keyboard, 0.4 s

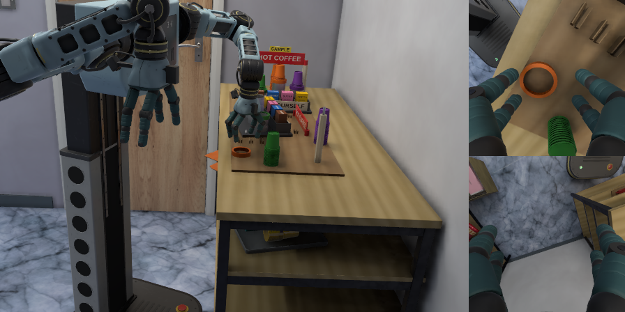R -140 311 866, 0 100 0, 35 0 94, 112, tips 19 -66 131, 19 66 131, -19 66 131, -19 -66 131. L 62 546 1498, -4 100 8, 84 0 54, 65, tips 19 41 131, 19 -41 131, -19 -41 131, -19 41 131. Base. Camera 619, 2 39 92, 100 -6 0

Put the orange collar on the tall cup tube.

L> a3 f9 s6 q1
